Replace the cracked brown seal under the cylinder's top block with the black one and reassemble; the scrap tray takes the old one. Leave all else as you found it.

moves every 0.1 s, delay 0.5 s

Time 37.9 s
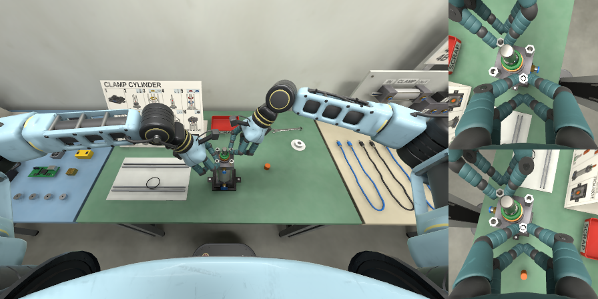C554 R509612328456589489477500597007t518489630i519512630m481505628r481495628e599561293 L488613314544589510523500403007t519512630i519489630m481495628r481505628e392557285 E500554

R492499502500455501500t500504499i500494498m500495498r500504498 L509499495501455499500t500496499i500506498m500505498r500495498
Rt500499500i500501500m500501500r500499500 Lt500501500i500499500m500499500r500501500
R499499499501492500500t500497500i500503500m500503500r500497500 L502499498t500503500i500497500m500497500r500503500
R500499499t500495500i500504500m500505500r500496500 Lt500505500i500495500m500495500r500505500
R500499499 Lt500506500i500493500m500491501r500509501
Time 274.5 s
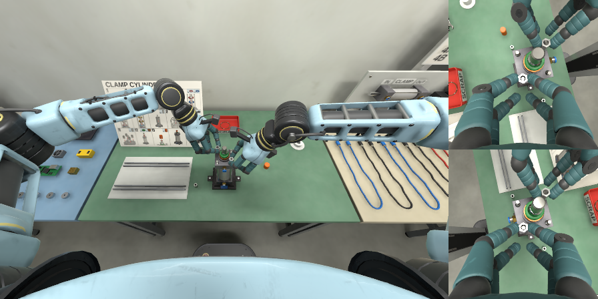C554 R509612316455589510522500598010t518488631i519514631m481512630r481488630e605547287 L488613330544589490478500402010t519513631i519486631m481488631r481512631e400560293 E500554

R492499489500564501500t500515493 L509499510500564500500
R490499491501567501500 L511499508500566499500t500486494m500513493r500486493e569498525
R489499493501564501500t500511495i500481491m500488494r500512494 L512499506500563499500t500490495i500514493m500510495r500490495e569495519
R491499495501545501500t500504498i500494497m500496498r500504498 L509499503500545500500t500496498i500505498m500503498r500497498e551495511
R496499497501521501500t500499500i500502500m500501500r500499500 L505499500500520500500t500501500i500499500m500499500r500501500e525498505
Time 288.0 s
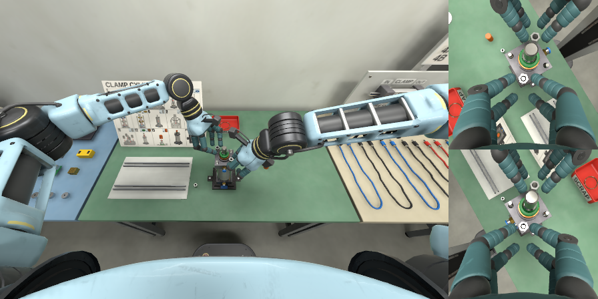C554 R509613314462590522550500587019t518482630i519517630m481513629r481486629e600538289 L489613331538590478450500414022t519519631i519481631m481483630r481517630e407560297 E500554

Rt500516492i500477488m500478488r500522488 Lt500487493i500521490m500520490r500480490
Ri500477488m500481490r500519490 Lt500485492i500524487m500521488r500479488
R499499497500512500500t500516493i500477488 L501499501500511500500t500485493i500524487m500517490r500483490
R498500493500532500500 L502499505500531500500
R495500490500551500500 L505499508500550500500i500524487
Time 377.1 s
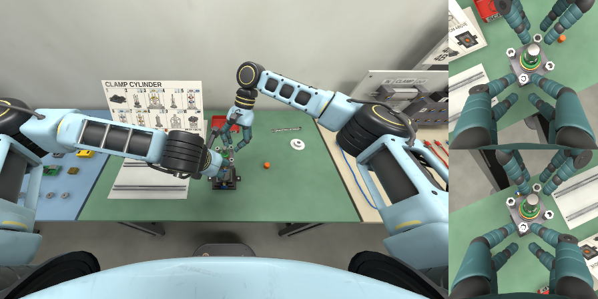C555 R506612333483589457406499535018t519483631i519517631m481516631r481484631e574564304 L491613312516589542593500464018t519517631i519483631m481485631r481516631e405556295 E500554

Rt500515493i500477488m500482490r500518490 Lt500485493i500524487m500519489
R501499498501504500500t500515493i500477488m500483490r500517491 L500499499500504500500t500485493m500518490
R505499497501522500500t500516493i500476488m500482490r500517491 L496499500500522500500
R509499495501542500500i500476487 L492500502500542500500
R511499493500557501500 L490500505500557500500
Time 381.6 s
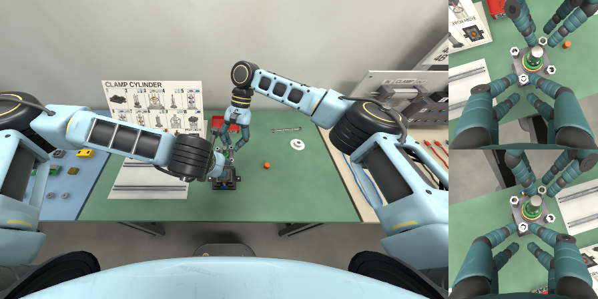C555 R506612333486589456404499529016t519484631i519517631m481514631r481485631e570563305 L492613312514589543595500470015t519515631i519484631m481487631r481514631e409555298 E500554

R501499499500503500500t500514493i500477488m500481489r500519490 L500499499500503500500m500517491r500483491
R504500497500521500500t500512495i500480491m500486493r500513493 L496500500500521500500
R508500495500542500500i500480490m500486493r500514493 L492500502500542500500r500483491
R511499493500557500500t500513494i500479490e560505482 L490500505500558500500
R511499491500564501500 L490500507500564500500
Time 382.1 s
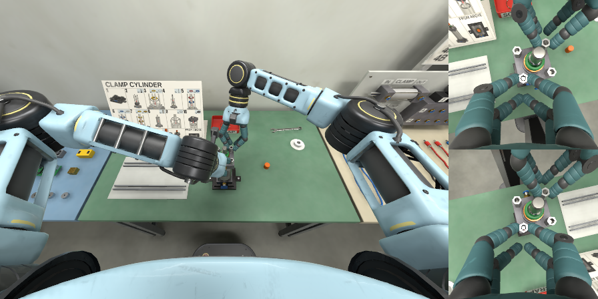C554 R506612333490589456402500521009t519488631i519513631m481507630r481492629e567563305 L492612312510589544598500478007t519512630i519488631m481495628r481505628e412555299 E500554

R510499489500567501500 L492499509500566499500r500484491
R508499488499564501500t500510496i500485493m500489495r500510495 L494499510500563499500t499490496i500517493m500512494r500488494
R505499490499545502500t500503499i500495498m500496498r500504498 L496499508501545498500t500497499i500506498m500504498r500496498
R502499495499520502500t500499500i500501500m500501500r500499500 L499499503501520498500t500501500i500499500m500499500r500501500
R500499501499488501500t500497500i500503500m500503500r500497500 L501500497501487500500t500503500i500497500m500497500r500503500
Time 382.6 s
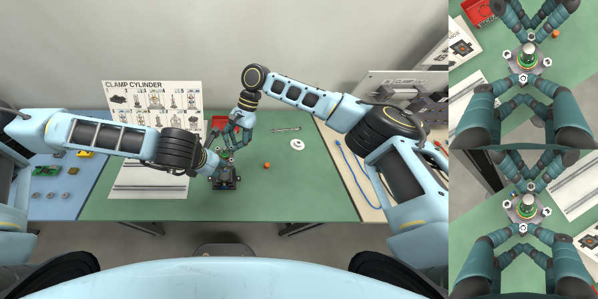C554 R508612333472590465422500562007t519489630i519512631m481505629r481494628e579564303 L490613313528590535578500437007t519512630i519488631m481495629r481505629e401554293 E500554

R497500507499461500500t500495500i500504500m500505500r500495500e469500519 L503500492500461501500t500505500i500495500m500495500r500505500
R494500509500444500500t500493500i500506500m500509501r500491501 L506500489500444500500t500507500i500494500m500491501r500509501
R491500509500436500500t500495501i500504500m500510502r500491502 L508499489501437499500t500504501m500491502r500509502e531496525
R489499507500434500500r500493502e433496525 L511498491501434499500m500492502r500508502
R489499504500437500500t500504500i500495500m500498501r500501501e433492520 L512498493502437499500t499496500i500505500m500502501r500498501
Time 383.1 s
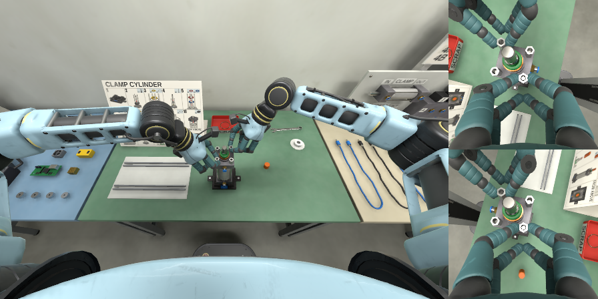C554 R509612330456589490475499597011t519487631i519514631m481507629r481493629e597564294 L488612316544589511524500403010t519513631i519487631m481493629r481507629e392555286 E500554

R492498502500455500500t500506500i500495500m500496501r500503501e450491512 L509497495502454499500t499495500i500505500
Ri500495500e471496506 Lt500495500i500505500
R498499498501491499500t500505500i500495500m500497500r500504500 L502499497501490500500t500495500i500505500m500503500r500497500
R499499498t500505499i500493498m500493498r500507498 Lt500496499i500507498m500506498r500494498
Rt499509495i500485493m500485493r500514493 Lt500491496i500515494m500514494r500486494
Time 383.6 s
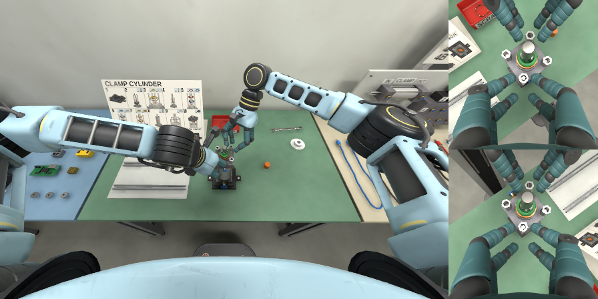C554 R507612333477589461413499550022t519480631i519519631m481517631r481483630e580564302 L491612313523590538586500449022t519519631i519481631m481483631r481517631e400553292 E500554

Rt499514492i500477488m500478488r500521489 Lt500486493i500523488m500522489r500479489
Rt500512494i500480490m500485491r500515492 Lt500486493r500482490
R502499499500504500500t500513494i500479489m500485491r500515492 L500499499500504500500t500486493i500523488m500517491r500483491
R505499497500521500500t500514494i500477488m500484491r500516491 L496499500500521500500
R508499495500541500500 L492499502500542500500t500486493i500524487m500517490r500482490
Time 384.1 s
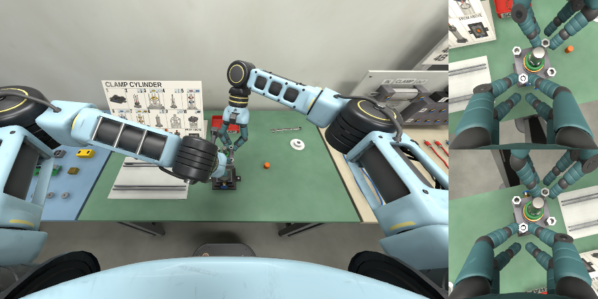C554 R506612333490589456402500521009t519487631i519513631m481509630r481490630e567562305 L492612312510589545598500478009t519513631i519487631m481490630r481510630e412553299 E500554

R511499493500557500500e561505481 L490500504500557500500t500485493m500518490
R511499491500565501500 L490499507500564500500
R510499489499567501500 L491499509500566500500
R508499488499564501500t500511495i500483491m500487493r500513493 L493499510500563499500t500489495i500519491m500514492r500486492
R505499490499545502500t500504499i500494498m500496498r500504498 L496499508501545498500t500496499i500507498m500505498r500495498
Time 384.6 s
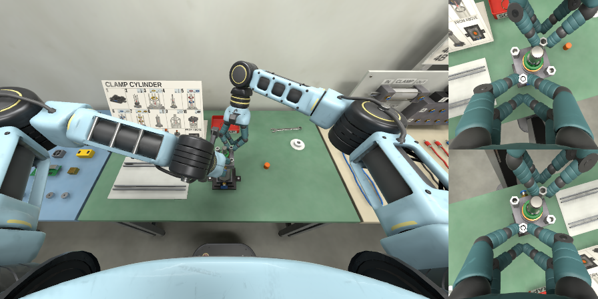C555 R506612333485589458406500533007t518488630i519512630m481505628r481494628e569563305 L492613312515589543594500467007t519511630i519488631m481495628r481505628e410553298 E500554

Rt500499500i500501500m500501500r500499500 Lt500501500i500499500m500499500r500501500
Rt500497500i500503500m500503500r500497500 Lt500503500i500497500m500497500r500503500
Rt500495500i500504500m500505500r500495500 Lt500505500i500495500m500495500r500505500
Rt500494500i500505499m500509501r500492501 Lt500507500i500494500m500491501r500509501
Rt500496501i500504500m500510502r500492502 Lt500505501i500496500m500491502r500509502
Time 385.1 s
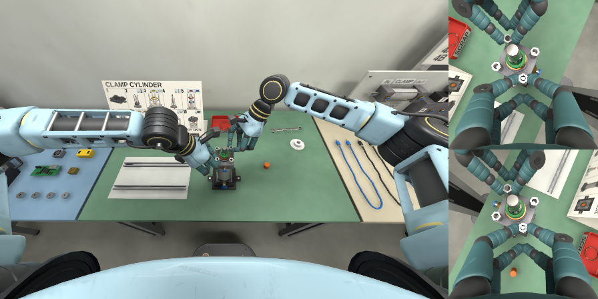C554 R509612331458590486466499594007t518488630i519512630m481505628r481494628e593564296 L488613315541590515534500406007t519511630i519488631m481495628r481506628e393553287 E500554

Rm500508502r500493502 Lt500502501m500492502r500508502
Rr500495502
R499499501500489499500m500503501 L501499496500489500500
R497500506500469499500 L503500492500469500500m500498500
R495500509500450499500e459500524 L505500489500450500500r500501500
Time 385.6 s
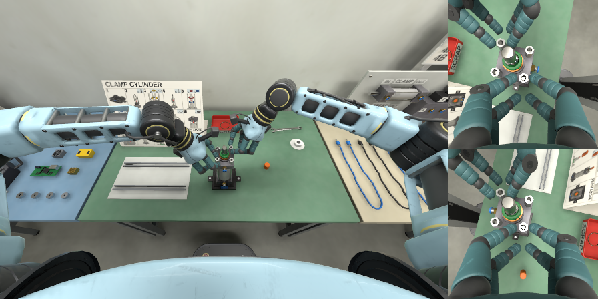C554 R509612330455589491478499598019t518482630i519517630m481512629r481487629e598564293 L488613316545589510521500402020t519518630i519482631m481487629r481513629e392553286 E500554

R492500510500439500500r500499500e444498529 L507500488500439500500
R490499508500435500500e435495528 L510499490501435500500
R488499506500434500500e430494523 L512498492501434499500
R490499503500445500500t500505500i500496500m500496500r500505500e438493517 L511498494502445499500t500494500i500505500m500504500r500495500
R494499500500465500500r500505500 L508498495502465499500
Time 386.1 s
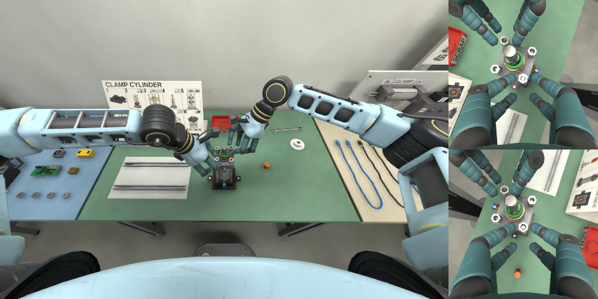C554 R509612331459589482460500592021t518481631i519519631m481519631r481481631e595565295 L488613315541589518539500408022t519519631i519481631m481481631r481519631e392553286 E500554

Rt500505500m500495500r500505500 L504498496501483500500t500494500i500505500m500504500
Rt500504500i500496500m500495500r500505500 Lt500496500i500505500m500504500r500495500
R500499499i500496500m500496500 Lm500504500
Rt500501500i500501500m500499500r500501500 L500500499t500497499i500504499m500503499r500497499
Rt500507497i500492496m500492496r500509496 Lt500491496i500514494m500511495r500489495
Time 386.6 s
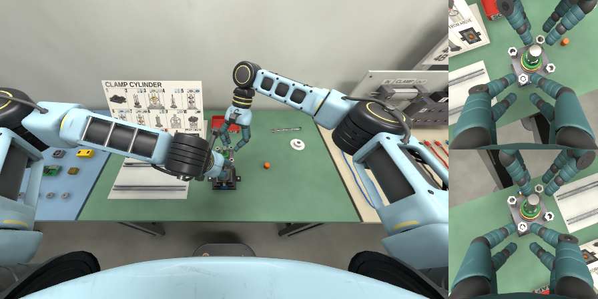C555 R506612334486589456404499529017t518483631i519517631m481517631r481483631e571563304 L492613312514589543595500470017t519516631i519483631m481482631r481517631e408552297 E500554

Rt500513494i500482492m500483492r500517492 Lt500486493i500522489m500518491r500482490
R502499498501512500500t500516492i500478489m500479489r500521489 L498500500500512500500t500487494i500520491m500514493r500486493
R506499496500532500500i500478489 L494500502500532500500
R509499494500551500500t500517492i500478489m500483491r500517490 L491500504500551500500t500487495i500521490m500512495r500489495
R510499492500562500500e561505480 L490500506500561500500t500487494i500522489m500512494r500488494
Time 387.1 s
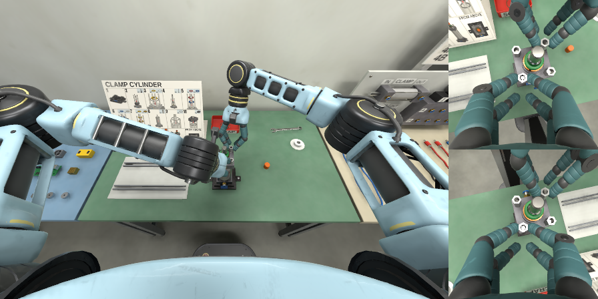C554 R505612334490589456402500521011t518487632i519514631m481512631r481488631e567562305 L492612312510589544598500478010t519512631i519486632m481488630r481511630e412553299 E500554

R509499490499566501500e564502473 L491500508500565499500
R508499488499567501500 L492500511500567499500t499488495i500521491m500511495r500489495
R505499489499555502500t500509497i500489496m500491496r500509496 L495499510500555498500t500494498i500511496m500506498r500494498
R503499492499534502500t501500500i500500499m500500499r500501500 L498499507501534498500t500501500i500501500m500501500r500500499
R500499498499504501500t500498500i500502500m500502500r500498500 L500499501501504498500t500502500i500498500m500498500r500502500
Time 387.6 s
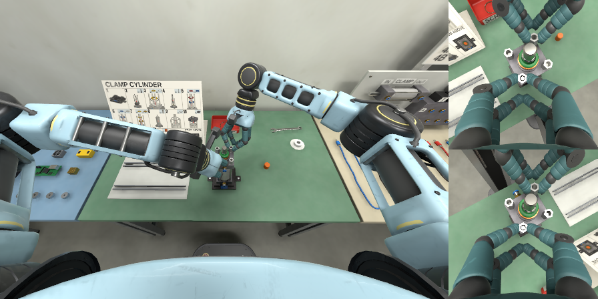C554 R507612333475590463416500555007t518489630i519512630m481505628r481495628e576564304 L491613313524590537583500444007t519510631i519487631m481494628r481505628e404552295 E500554

R498500504499473500500t500496500i500504500m500504500r500496500 L502500495500473500500t500504500i500496500m500496500r500504500
R495500508499451500500t500494500i500506500m500507501r500492501 L505500490500451500500t500507500i500493500m500493501r500507501
R492500509500439500500t500494500m500509502r500491502 L507499489500439500500t500507500i500495500m500492502r500509502
R490499508500435500500t500497500i500503501m500508502r500492502e436496527 L510499489501435499500t500504500i500498500m500492502r500508502e539497530
R489499506500434500500t500499500m500506501r500494501e430492524 L512498491501433499500r500506502e555498537
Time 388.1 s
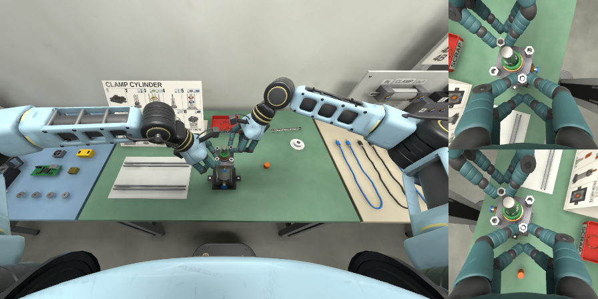C554 R509612330456589490476499597010t519487631i519513630m481507629r481494629e597564294 L488613316544589511523500403010t519512631i519486631m481493629r481507628e392553286 E500554

R490498503500445500500t500505500i500497501m500498501r500503501 L511498493502445499500t500496500i500506500m500502501r500498501
R494498500500465500500i500496500r500504500 L507498495502465500500r500497501
Rt500505500i500495500r500504500 Lt500496500i500506499r500496500
R500499498501495499500t500505500i500495500m500496500r500503500 L501499498t500495500i500505500m500504500r500496500
Rt500502500i500497500m500499500r500501500 L501499499500498500500t500499500i500501500m500501500r500499500
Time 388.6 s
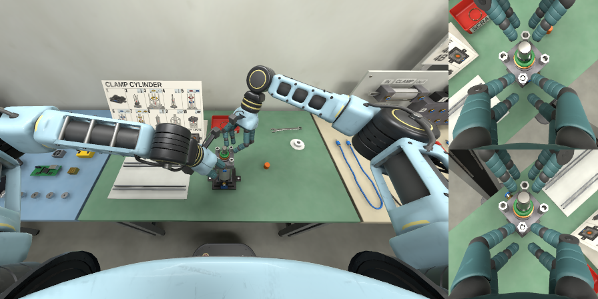C554 R507612333473589463418499558022t519481631i519519631m481516630r481484630e582564301 L490613313526590536581500442023t519519631i519480631m481484630r481516630e399552291 E500554

Rt500504499i500494498m500493498r500506498 Lt500497498i500508497m500506497r500493497
Rt500510495i500485493m500485493r500515493 Lt500492496i500517492m500515493r500485493
Rt500516492i500477488m500477488r500523488 Lt500486493i500525487m500522488r500478488
R502500498500512500500 L498499499500512500500i500524487
R506499497500532500500t500516492i500477488m500482490r500518490 L495499501500532500500t500486494i500524487m500517490r500483490
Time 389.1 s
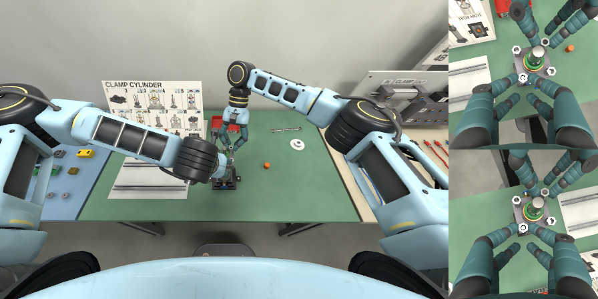C554 R506612334490589456402499521011t519487631i519514631m481513631r481488631e567563305 L492613312510589545598500478011t519513631i519486631m481488631r481513631e412552299 E500554

R509499494500551500500e553505486 L491499503500551500500m500517491r500483491
R511499492500562500500e563504479 L490499506500562500500t500487495
R510499490500566501500t500516493e563502474 L491500508500566499500
R508499488499567501500e559499470 L493499510501567499500
R506499489499555502500t500508497i500488495m500491496r500509496 L495499509501555498500t500494498i500513495m500509496r500491496
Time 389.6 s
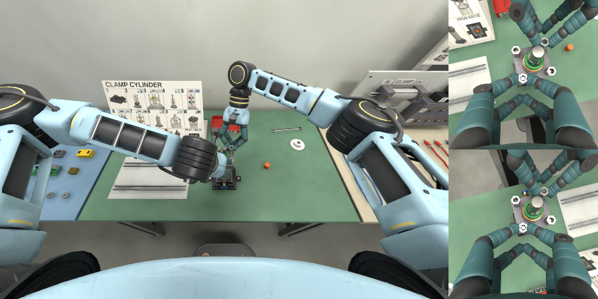C554 R506613333487589457404500528007t519488630i519512630m481506628r481495628e568563305 L492613312513589543596500472007t519511629i519488630m481495628r481505628e412552299 E500554

R503499492499534502500t500500499i500501500m500501500r500501500 L498499506501534498500t500501500i500501500m500500499r500500499
R500499498499504501500t500498500i500502500m500502500r500498500 L500499500501504499500t500502500i500498500m500498500r500502500
R498500504499473500500t500496500i500504500m500504500r500496500 L502500494501473500500t500504500i500496500m500496500r500504500
R495500508499451500500t500494501i500505500m500507501r500492501 L505500490500451501500t500504500i500496500m500496500r500504500
R493500509500440500500t500494500m500509501r500491501 L507500489500439500500t500502500
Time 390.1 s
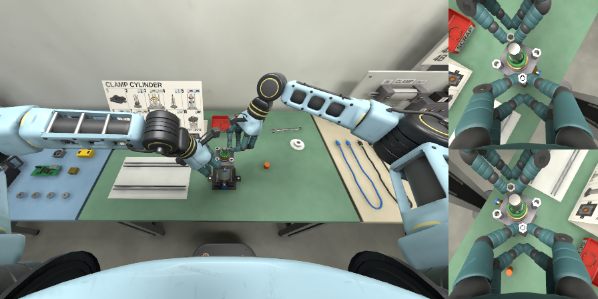C554 R509612331460590483459499591007t518488630i519511630m481506628r481495628e591564298 L489613315541590518541500409007t519511630i519487631m481495628r481505628e394551287 E500554

R490499508500436500500t500497501m500508502r500491502 L510499490501435500500t500502500i500498500m500494501r500506501
R489499506500434500500t500499500i500502500m500506501e431493523 L512498492502434500500t500502501i500498500m500493502r500507502e555499537
R490499503500445500500t500504500i500496500m500498501r500502501e439491517 L511497494502445499500t500498501i500505500m500500502r500500502e553499531
R494498500500465500500t500505500r500503501 L508497495502465499500i500505500m500501502r500499502
Rr500504500 Lt500496500i500505500
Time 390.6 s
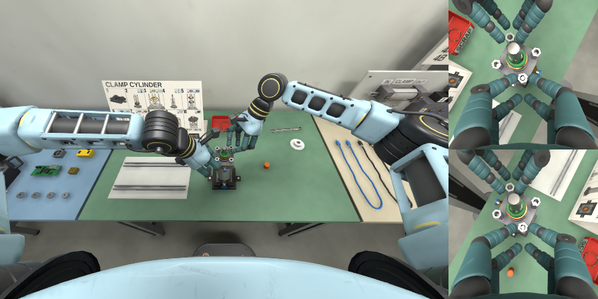C554 R508613332462589475445500583018t518482631i519516631m481512629r481489629e592564297 L489613314537590524554500416016t519516630i519483631m481490628r481510628e393551287 E500554

Rt500505500i500496500m500496500r500504500 Lt499499500i500502499
Rt500501500i500499500m500498500r500502500 L500500498t499496498i500508497m500506497r500494497
Rt500507497i500490496m500490496r500511496 L500500499t500491496i500517493m500515493r500485493
Rt500512494i500481491m500482491r500519491 Lt500486493i500525487m500522488r500478488
Rt500516493i500477488m500478488r500522488
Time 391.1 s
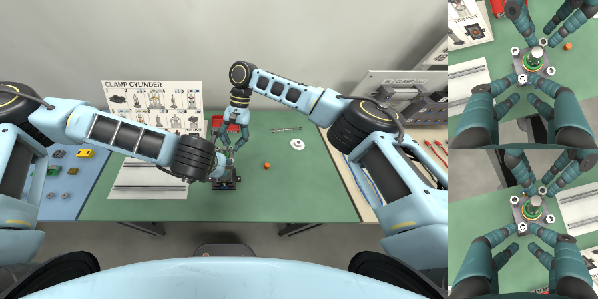C555 R506612333488589455403499524015t518484631i519515631m481515631r481485631e568563305 L492613312512589544597499476013t519515631i519485631m481487631r481513631e411551298 E500554

R503500498501511500500t500515493 L499500500500511501500t500486494i500524487m500517491r500483491
R507500497500532500500t500515493i500478488 L495500501500532501500
R510500494500550500500i500478489m500483491 L491500504500550500500
R511500492500562500500e561505480 L490499506500561500500
R510499490499566500500e564501473 L491499508500565499500
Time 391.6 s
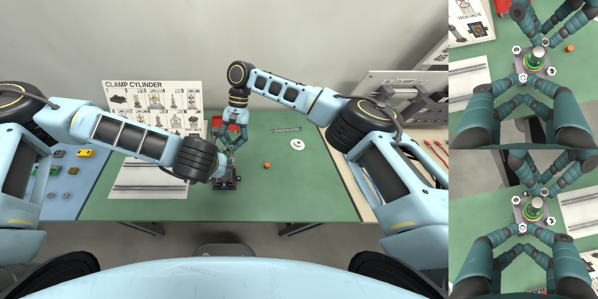C554 R505612333490589456402500521008t518487630i519512630m481507628r481494628e567562305 L492613312510589544598499478007t518511629i519488631m481494628r481506628e412551299 E500554

R508500488499567501500 L493500511500567499500
R506499489499555502500t500508497i500489495m500491496r500509496 L496499510501555498500t500493498i500513495m500509496r500491496
R503499492499534502500t500501500i500501500m500500499r500501500 L498499506501534498500t500501500i500501500m500500499r500500499
R501499498499504501500t500498500i500502500m500502500r500498500 L501499500501504499500t500502500i500498500m500498500r500502500
R498500504499473500500t500496500i500504500m500504500r500496500 L503500494500473500500t500504500i500496500m500496500r500504500
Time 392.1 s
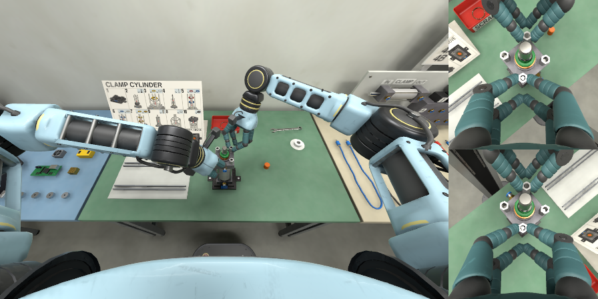C554 R508613333469590469428499569007t518488630i519511630m481506628r481495628e581564302 L490613313531590532572500430007t519511629i519488630m481495628r481505628e400551292 E500554

R495500508500451500500t500496500i500503500m500504500r500496500 L505500490500451501500t500504500i500496500m500496500r500504500
R493500509500439500500t500497500m500503500 L507500489500439500500t500502500
R490499508500435500500t500499500i500502500m500505501r500494501e436496527 L509499490501435500500t500502500i500498500m500494501r500506501e542495531
R489499506500434500500t500499500i500503500m500506501r500493501e430492524 L511498492501434499500t500502501i500498500m500493502r500507502e555497535
R490499503500445500500t500503501i500497501m500500502r500500502 L511498494502445499500t500498501i500505500m500499502r500501502
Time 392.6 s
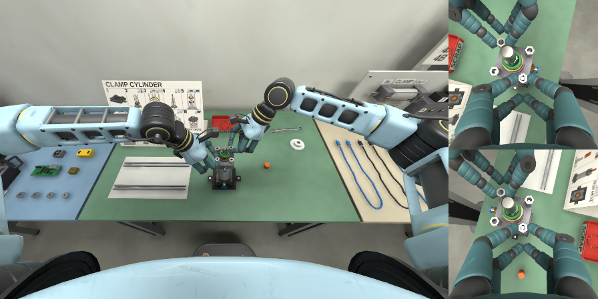C554 R509612331456589488472499596011t518486630i519514630m481508628r481493629e597563294 L489613316544589513528500404011t519513630i519485631m481493628r481507628e392551286 E500554

R494498500500465500500i500497501m500500502r500501502 L508498495502465499500i500505500m500501502r500499502
Rt500504500 Lt500496500i500505500
Ri500498500r500499500 Lt500498500i500502500
Rt500505498i500493497m500494497r500507497 Lt500497499i500507498m500505498r500495498
R500500499t500510496i500483493m500484493r500516493 Lt500492496i500516493m500514493r500486493
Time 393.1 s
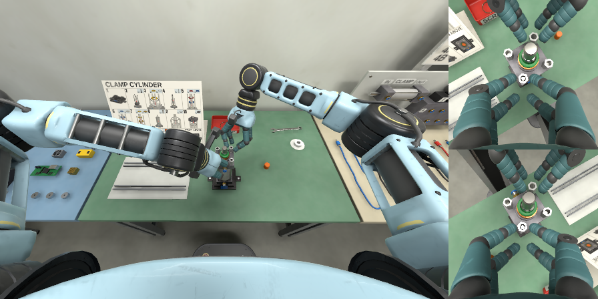C554 R506613334480589459409499542018t518482630i519517630m481514629r481486630e577564303 L491613313519590540590500457019t519517630i519482631m481485630r481515630e404550294 E500554

Rt500516493i500476488m500477488r500524488 Lt500486493i500524487m500521488r500479488
Ri500477488 Li500524487m500518490r500482490
R503499498500511500500t500516493m500483491 L498499500500511500500t500486494i500524487m500516491r500484491
R507500497500532500500 L494499501500531500500
R510500494500551500500e553506486 L491499504500550500500
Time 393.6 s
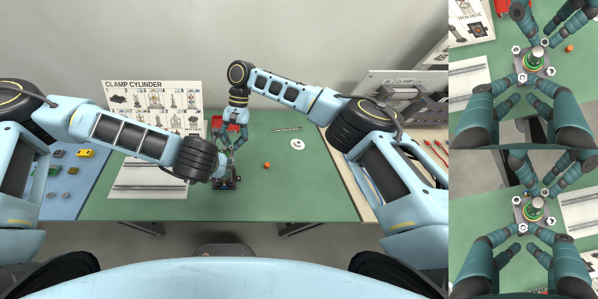C554 R506612334490589456402499521009t518487630i519513631m481511630r481490630e567562305 L492612312510589545598500478010t519512630i519486631m481489630r481511630e413550299 E500554

R511500492500562500500e563504479 L490499506500562500500t500487494
R510500489500566500500e563501474 L491500508500566500500
R508500488499567501500e559499470 L493499511501567499500
R506499489499555502500t500508497i500488495m500491496r500509496 L495499510501555498500t500493497i500513494m500508496r500492496
R503499492499534502500t500501500i500501500m500501500r500501500 L498499506501534498500t500500501i500501500m500501500r500501500
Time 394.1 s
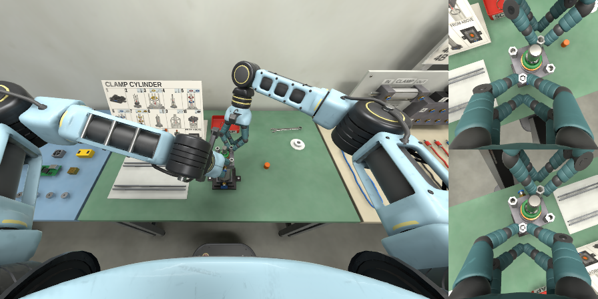C554 R506612333482589459408500540007t518488630i519511630m481506628r481495628e571563305 L491613312518589541592500460007t519511629i519488630m481495627r481505627e409550297 E500554

R500499498499504501500t500498500i500502500m500502500r500498500 L500499500501504499500t500502500i500498500m500498500r500502500
R498500504499473500500t500496500i500504500m500504500r500496500 L502499494501473500500t500504500i500496500m500496500r500504500
R495500508499451500500t500494500i500505500m500507501r500491501 L505500490500451501500i500496500m500496500r500503500
R493500509500439500500t500493500i500505500m500508501r500490501 L507500489500439500500t500503500
R490499508500435500500t500497501m500508502r500491502 L510499490501435500500t500503501i500498500m500494502r500506502
